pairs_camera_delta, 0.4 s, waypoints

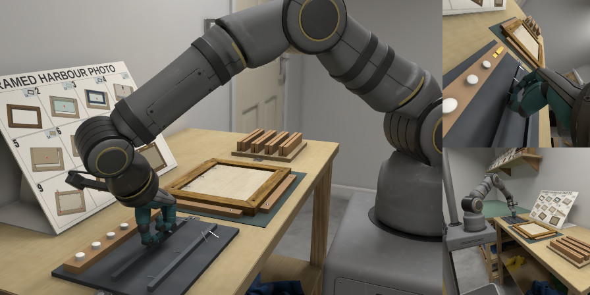R -101 154 697, 1 96 27, 55 -23 80, 0, tips 15 32 91, 16 43 91, 6 36 55. Base. Camera 352, 0 -96 -27

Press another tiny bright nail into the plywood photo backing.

position x=-3 y=-24 z=+5 rotation rx=+0.0 ry=-3.7 rz=-1.1 thumb thumb_x=+1 thumb_y=+3 thumb_z=-2 index index_x=+0 index_y=-3 index_z=-2 middle middle_x=+0 middle_y=+1 middle_z=-1
